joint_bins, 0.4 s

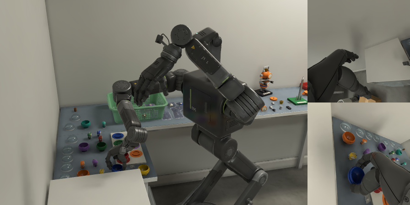R joints 90 16 -105 94 -120 101 -44, 495 -88 44, 0 1 -100, 56 -83 -1, 50, tips 15 12 125, 24 77 125, 6 78 126, -10 40 65, -22 40 59. L joints 129 36 -73 81 86 -106 44, 484 200 516, 0 0 -100, -100 0 0, 96, tips 15 12 123, 21 -106 124, 4 -106 125, -13 -107 122, -28 -104 102. Torso joints 270. Base. Camera 1013 1034 952, -49 -76 -42, -84 54 0

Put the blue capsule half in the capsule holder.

163 158 108 170 158 126 152 90 129 134 126 128 124 127 128 124 127 128 128 126 129 128 126 127 128 128 129 128 128 128 255 128 128 128 128 128 128 128 128 128 128 128 128 128 128 128 129 128 128 128
